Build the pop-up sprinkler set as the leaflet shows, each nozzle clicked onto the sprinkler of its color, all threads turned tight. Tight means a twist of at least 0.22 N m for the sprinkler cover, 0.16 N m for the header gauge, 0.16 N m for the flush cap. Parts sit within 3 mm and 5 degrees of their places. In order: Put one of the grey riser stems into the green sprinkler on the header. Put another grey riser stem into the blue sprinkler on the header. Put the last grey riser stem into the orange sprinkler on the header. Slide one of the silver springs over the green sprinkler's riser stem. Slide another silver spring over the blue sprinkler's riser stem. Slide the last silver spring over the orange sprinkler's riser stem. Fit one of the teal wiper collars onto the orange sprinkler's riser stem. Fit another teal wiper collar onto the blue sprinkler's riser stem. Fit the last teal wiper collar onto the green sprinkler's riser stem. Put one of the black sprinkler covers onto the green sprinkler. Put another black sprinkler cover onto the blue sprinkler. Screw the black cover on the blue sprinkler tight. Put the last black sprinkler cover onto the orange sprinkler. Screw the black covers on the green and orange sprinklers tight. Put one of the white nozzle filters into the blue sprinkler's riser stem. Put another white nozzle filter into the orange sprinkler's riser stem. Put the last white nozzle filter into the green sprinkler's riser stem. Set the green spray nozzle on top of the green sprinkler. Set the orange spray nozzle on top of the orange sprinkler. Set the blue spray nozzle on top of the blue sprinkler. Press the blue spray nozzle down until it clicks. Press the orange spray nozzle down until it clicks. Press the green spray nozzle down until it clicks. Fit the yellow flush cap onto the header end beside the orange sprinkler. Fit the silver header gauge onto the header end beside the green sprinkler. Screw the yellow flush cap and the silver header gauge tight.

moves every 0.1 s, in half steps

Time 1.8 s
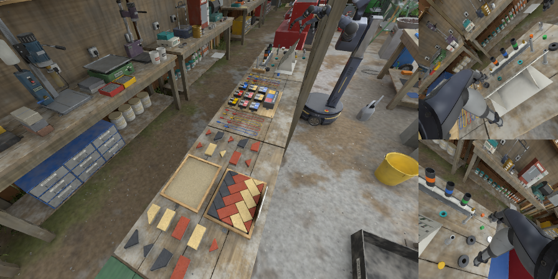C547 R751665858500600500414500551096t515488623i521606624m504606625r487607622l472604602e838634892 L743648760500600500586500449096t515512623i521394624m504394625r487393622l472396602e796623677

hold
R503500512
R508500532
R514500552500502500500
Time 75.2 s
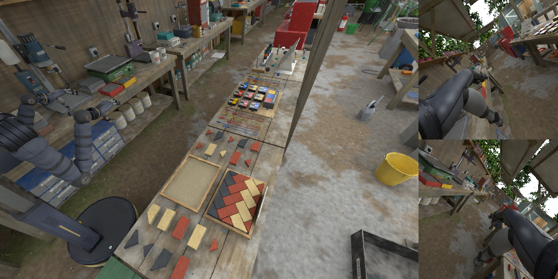C547 R349658457509587549516450585096t515488623i521606624m504606625r487607622l472604602e331688362 L259663500525587543456550425096t515512623i521394624m504394625r487393622l472396602e203688414

B502500501
B504500501
B508500500
B512500500
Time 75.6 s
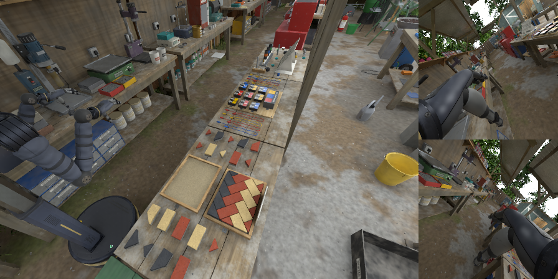C547 R350657459509586549516450585096t515488623i521606624m504606625r487607622l472604602e332688364 L260662502525587543456550425096t515512623i521394624m504394625r487393622l472396602e204688415

B516500500
B519500500
B522500499
B525500499
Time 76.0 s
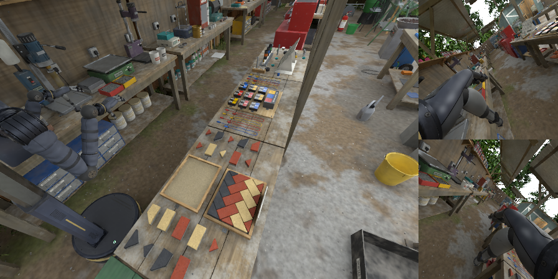C547 R354657467509587549516450585096t515488623i521606624m504606625r487607622l472604602e335688372 L264663510525587543456550425096t515512623i521394624m504394625r487393622l472396602e208688423

B528500499
B532500500
B535500500
B538500500
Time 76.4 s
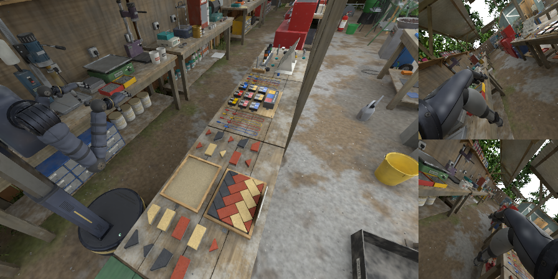C547 R360657480509587549516450585096t515488623i521606624m504606625r487607622l472604602e341688384 L270663523525587543456550425096t515512623i521394624m504394625r487393622l472396602e214688435

B541500500
B544500500
B547500500
B550500499
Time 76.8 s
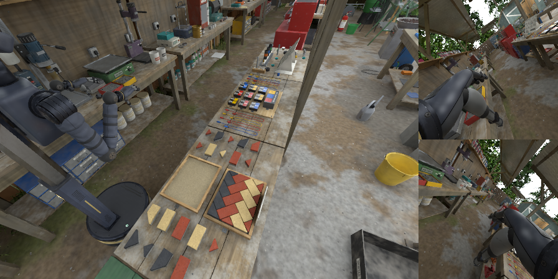C547 R369657498509587549516450585096t515488623i521606624m504606625r487607622l472604602e350688402 L279663541525587543456550425096t515512623i521394624m504394625r487393622l472396602e222688453

B553500499
B555500500
B557500500
B559500500
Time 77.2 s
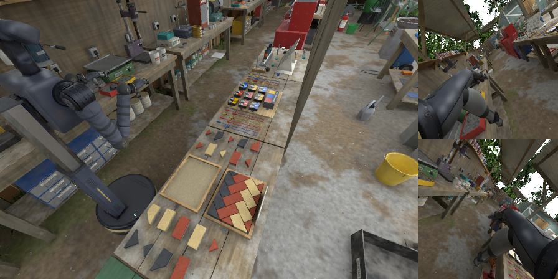C547 R380657521509587549516450585096t515488623i521606624m504606625r487607622l472604602e360688423 L290663564525587543456550425096t515512623i521394624m504394625r487393622l472396602e233688475

B561500500
B563500500
B565500500
B567500500
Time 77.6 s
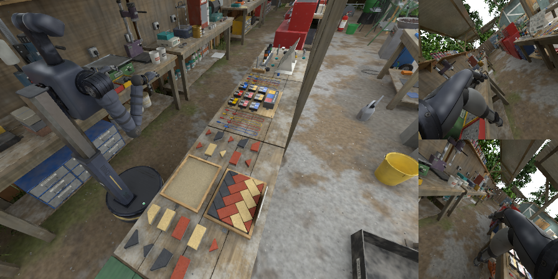C547 R392657546509587549516450585096t515488623i521606624m504606625r487607622l472604602e372688448 L302663589525587543456550425096t515512623i521394624m504394625r487393622l472396602e245688500

B569500500
B570500500
B571500500
B572500500
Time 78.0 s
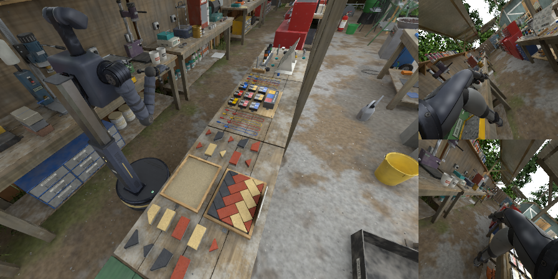C547 R406657574509587549516450585096t515488623i521606624m504606625r487607622l472604602e386688476 L315663618525587543456550425096t515512623i521394624m504394625r487393622l472396602e258688528

B573500500
B574500500
B575500500
B575500500
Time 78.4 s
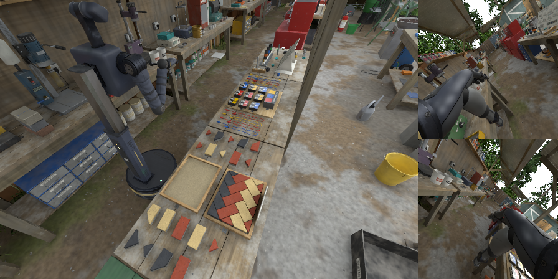C547 R420658604509587549516450585096t515488623i521606624m504606625r487607622l472604602e400688506 L330663647525587543456550425096t515512623i521394624m504394625r487393622l472396602e272688557

B575500500
B575500500
B575500500
B575500500
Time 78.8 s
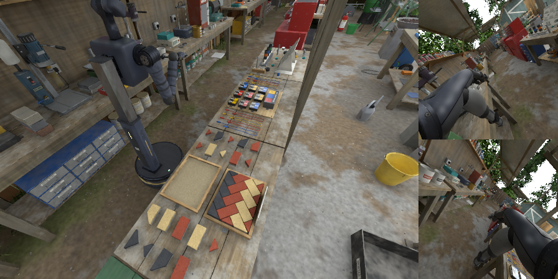C547 R434657634509587549516450585096t515488623i521606624m504606625r487607622l472604602e414688536 L344663677525587543456550425096t515512623i521394624m504394625r487393622l472396602e287688588

B574500500
B574500500
B573500500
B572500500
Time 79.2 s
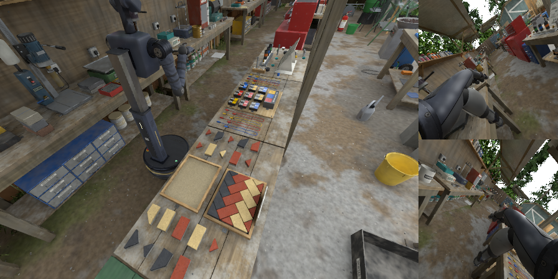C547 R448658664509587549516450585096t515488623i521606624m504606625r487607622l472604602e429688566 L358663707525587543456550425096t515512623i521394624m504394625r487393622l472396602e301688617

B571500500
B570500499
B569500499
B568500500
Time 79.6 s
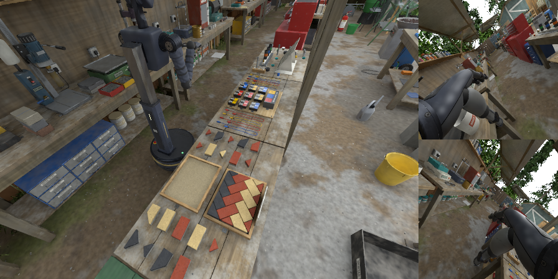C547 R462658692509587549516450585096t515488623i521606624m504606625r487607622l472604602e442688594 L372663735525587543456550425096t515512623i521394624m504394625r487393622l472396602e315688645

B566500500
B563500500
B561500500
B560500500
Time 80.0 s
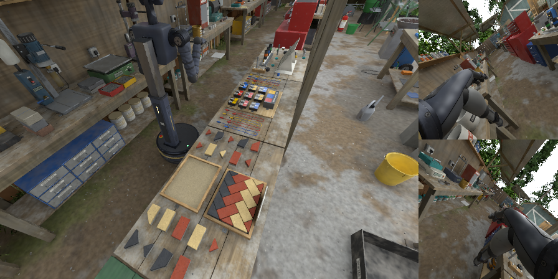C547 R474658717509587549516450585096t515488623i521606624m504606625r487607622l472604602e455688619 L384663760525587543456550425096t515512623i521394624m504394625r487393622l472396602e327688671

B558500500
B555500500
B552500500
B550500500
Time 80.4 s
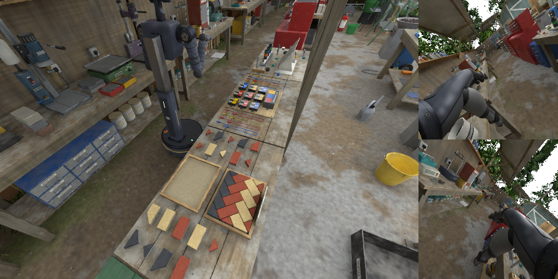C547 R485658739509587549516450585096t515488623i521606624m504606625r487607622l472604602e465688642 L395663782525587543456550425096t515512623i521394624m504394625r487393622l472396602e338688693

B547500500
B545500500
B542500500
B539500500
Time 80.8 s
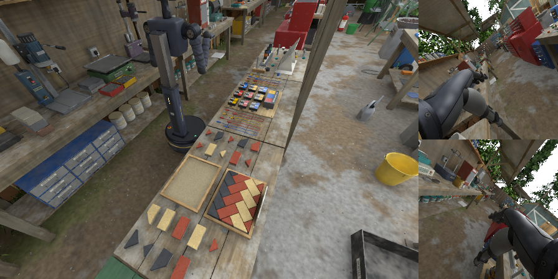C547 R493658756509587549516450585096t515488623i521606624m504606625r487607622l472604602e474688660 L403663800525587543456550425096t515512623i521394624m504394625r487393622l472396602e346688711

B535500500
B532500500
B529500500
B526500500
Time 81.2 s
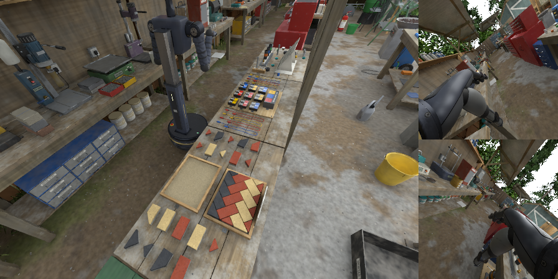C547 R499658769509587549516450585096t515488623i521606624m504606625r487607622l472604602e480688673 L409663812525587543456550425096t515512623i521394624m504394625r487393622l472396602e353688725

B523500500
B519500500
B515500500
B512500500
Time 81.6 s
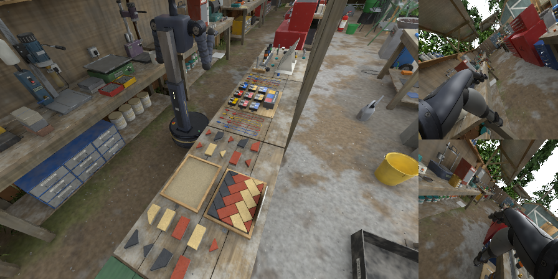C547 R503658776509587549516450585096t515488623i521606624m504606625r487607622l472604602e484688681 L413663819525587543456550425096t515512623i521394624m504394625r487393622l472396602e356688732

B509500500
B505500500
hold
hold
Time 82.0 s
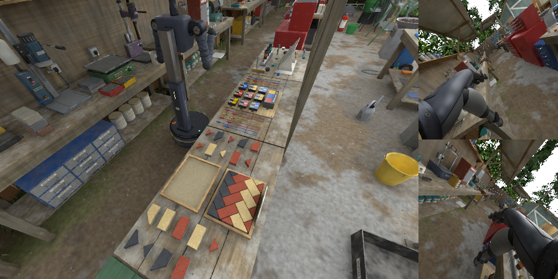C547 R504658778509587549516450585096t515488623i521606624m504606625r487607622l472604602e485688683 L413663821525587543456550425096t515512623i521394624m504394625r487393622l472396602e358688735

hold
B503500500
B510500501
B520500501
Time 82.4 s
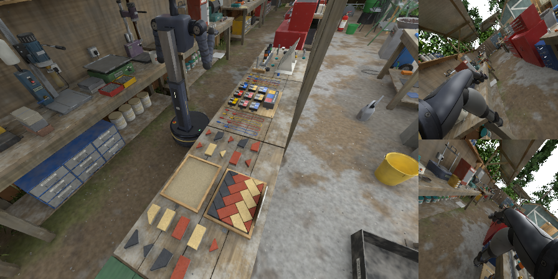C547 R504657779509586550516450585096t515488623i521606624m504606625r487607622l472604602e486688685 L414662822525586543456550426096t515512623i521394624m504394625r487393622l472396602e358688736

B530500502
B539500502
B547500503
B553500503
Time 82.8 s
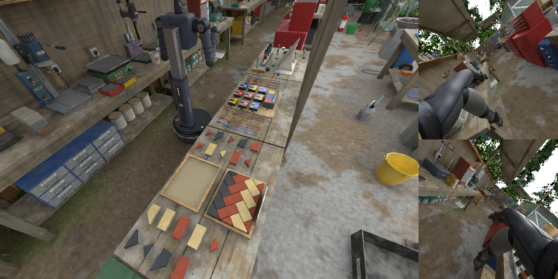C547 R512657797509586549515450585096t515488623i521606624m504606625r487607622l472604602e493688700 L421662840525587543457550425096t515512623i521394624m504394625r487393622l472396602e365688751

B558500504
B563500504
B566500504
B567500504
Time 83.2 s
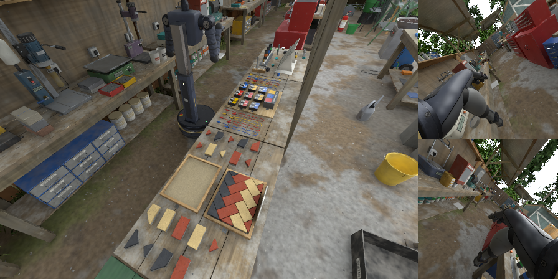C547 R523658824508587549515450585096t515488623i521606624m504606625r487607622l472604602e505688725 L432663865525587543457550425096t515512623i521394624m504394625r487393622l472396602e376688775

B567500504
B565500504
B561500504
B557500504
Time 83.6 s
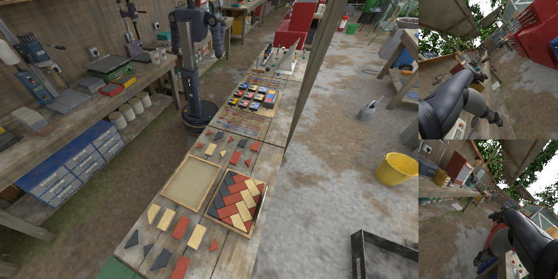C547 R534658850508587549514450586096t515488623i521606624m504606625r487607622l472604602e517688752 L442663891524587544458550424096t515512623i521394624m504394625r487393622l472396602e388688800

B551500504
B544500503
B535500502
B526500502
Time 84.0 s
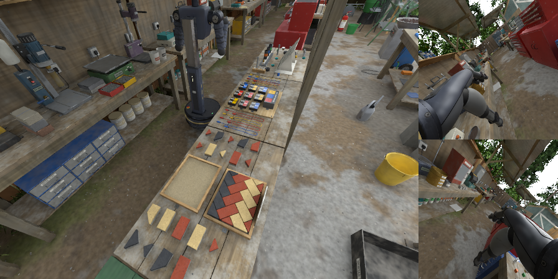C547 R540658868507587549513450586096t515488623i521606624m504606625r487607622l472604602e525688771 L449663908524587544459550424096t515512623i521394624m504394625r487393622l472396602e395688818

B517500501
B508500500
B507500499
B517500499
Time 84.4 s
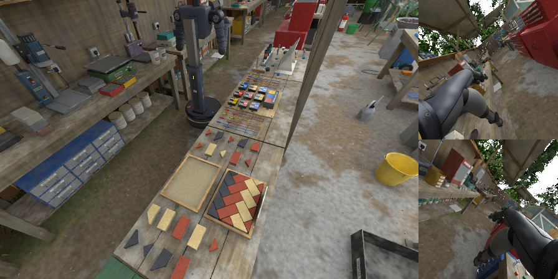C547 R541657871507586550513450585096t515488623i521606624m504606625r487607622l472604602e527688776 L450662911524587544459550424096t515512623i521394624m504394625r487393622l472396602e397688823

B532500499
B544500500
B553500500
B558500500
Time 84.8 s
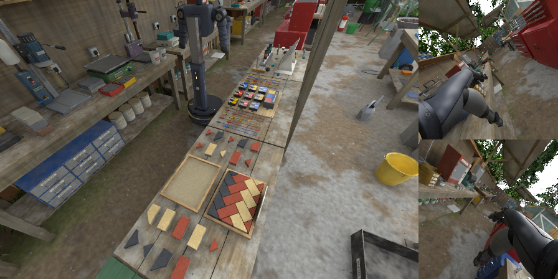C547 R550658891507587549513450586096t515488623i521606624m504606625r487607622l472604602e534688793 L458663931524587544459550424096t515512623i521394624m504394625r487393622l472396602e405688839

B560500499
B559500499
B555500500
B547500500
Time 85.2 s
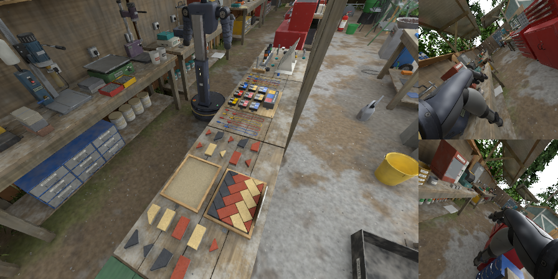C547 R560658914507587549513450586096t515488623i521606624m504606625r487607622l472604602e544688816 L469663954524587544459550424096t515512623i521394624m504394625r487393622l472396602e415688863

B537500500
B524500500
B510500500
B503500497
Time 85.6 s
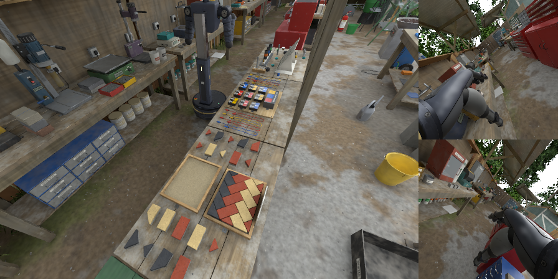C547 R564658922507587549513450586096t515488623i521606624m504606625r487607622l472604602e549688827 L472663962524587544459550424096t515512623i521394624m504394625r487393622l472396602e420688874

B504500491
B509500483
B514500476
B518500470
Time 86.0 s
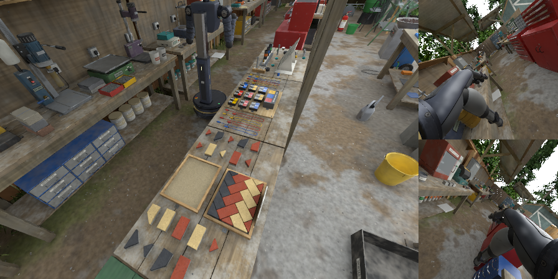C547 R571657921510587549518450585096t515488623i521606624m504606625r487607622l472604602e550688827 L481663966526587543454550426096t515512623i521394624m504394625r487393622l472396602e423688879

R504502502 B522500465
L501498498 B525499459
B529499452
L504500500 B532499447
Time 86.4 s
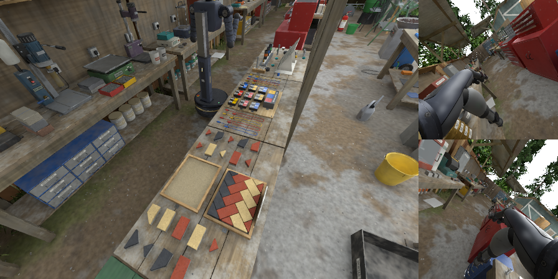C547 R587657918517586547529450582096t515488623i521606624m504606625r487607622l472604602e555688828 L505662975532587539445550433096t515512623i521394624m504394625r487393622l472396602e435688896

B535498443
R504502502 B538498437
L503500499 B541498434
B544497430
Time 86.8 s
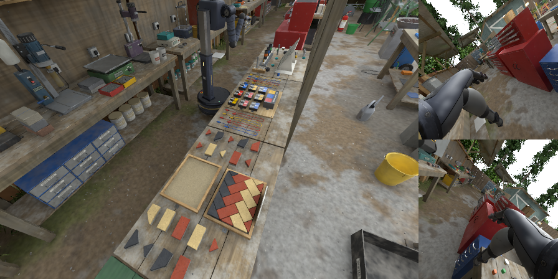C547 R612657910526587543544450574096t515488623i521606624m504606625r487607622l472604602e561688828 L542663982539587532433550445096t515512623i521394624m504394625r487393622l472396602e457688917

B546497425
B547497424
B548496422
B549496419
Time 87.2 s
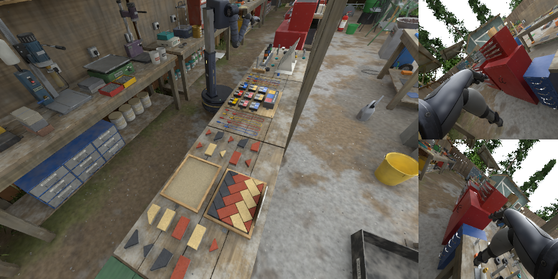C547 R638658894535587535561450562096t515488623i521606624m504606625r487607622l472604602e570688826 L588663981545587521422550463096t515512623i521394624m504394625r487393622l472396602e489688938

B550496419
R502500496 B551496419
B552496418
B551496418
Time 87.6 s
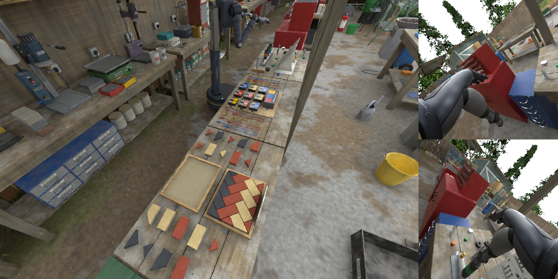C547 R662658871543587526574450544096t515488623i521606624m504606625r487607622l472604602e578688823 L635663967549587509415550484096t515512623i521394624m504394625r487393622l472396602e529688951

B550496419
B549496420
B548496423
B547496425
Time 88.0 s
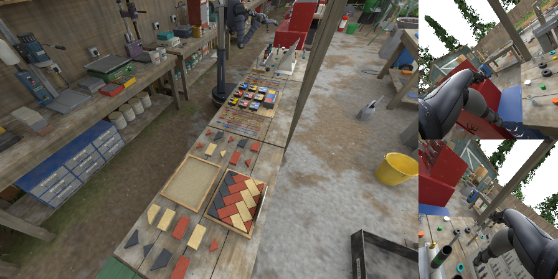C547 R678658843548587514583450524096t515488623i521606624m504606625r487607622l472604602e585688817 L676663943550587497413550505096t515512623i521394624m504394625r487393622l472396602e569688954

B545496429
B542496433
B540497437
B537497442
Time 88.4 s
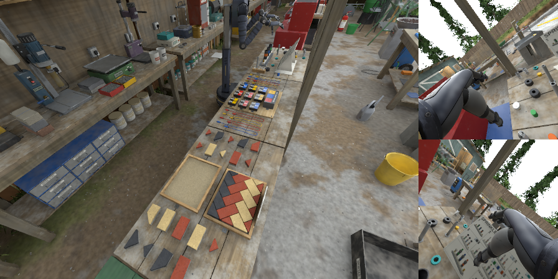C547 R686658817550587504586450507096t515488623i521606624m504606625r487607622l472604602e590688811 L705663916548587487416550523096t515512623i521394624m504394625r487393622l472396602e604688948

B534497446
B531498451
R499498502 B528498457
B524498462
